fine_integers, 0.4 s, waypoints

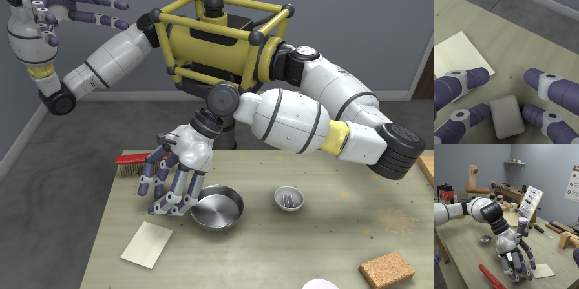R 556 -120 1344, 13 99 -7, 98 -12 13, 202, tips 29 -117 235, 29 116 235, -29 116 235, -29 -116 235. L 736 204 965, 55 -31 -77, -49 -87 0, 48, tips 29 36 235, 29 -37 235, -29 -38 235, -29 38 235. Camera 1205 670 1706, -66 -38 -65, -50 87 0
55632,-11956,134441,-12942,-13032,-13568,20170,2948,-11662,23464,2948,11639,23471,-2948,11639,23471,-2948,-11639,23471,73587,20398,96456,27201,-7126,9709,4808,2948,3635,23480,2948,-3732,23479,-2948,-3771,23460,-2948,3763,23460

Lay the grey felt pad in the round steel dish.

55629,-11948,134441,-12940,-13033,-13568,20170,2948,-11659,23465,2948,11634,23473,-2948,11634,23473,-2948,-11634,23473,73586,20385,96455,27204,-7136,9708,991,2948,1819,22897,2948,-1176,22637,-2948,-1272,22657,-2948,1242,22647
